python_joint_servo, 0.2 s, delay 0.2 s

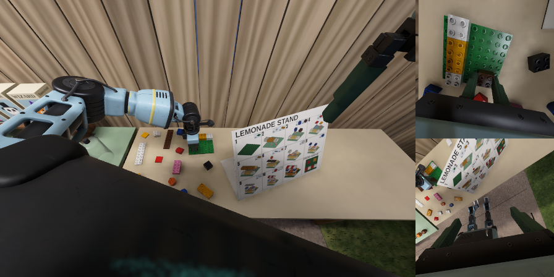R joints 128 33 -63 112 -58 116 -89, 337 -142 1252, 0 0 -100, 0 -100 0, 110. L joints 101 38 -110 91 -98 65 -8, 495 224 810, 0 0 -100, -90 -44 0, 31. Torso joints 465. Base. Head 20 52. Camera 147 26 1376, 58 21 -79, 34 -94 0
right.servo_j([2.238, 0.580, -1.108, 1.962, -1.011, 2.020, -1.559])
right.gripper.move(0.110)
left.servo_j([1.757, 0.668, -1.927, 1.592, -1.703, 1.131, -0.144])
left.gripper.move(0.031)
torso.move(0.465)
base.move(0.000, 0.000, 0.000)
head.move(0.351, 0.906)

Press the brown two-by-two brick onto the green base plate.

right.servo_j([2.237, 0.579, -1.109, 1.959, -1.013, 2.021, -1.562])
left.servo_j([1.742, 0.660, -1.929, 1.573, -1.709, 1.120, -0.149])
left.gripper.move(0.000)
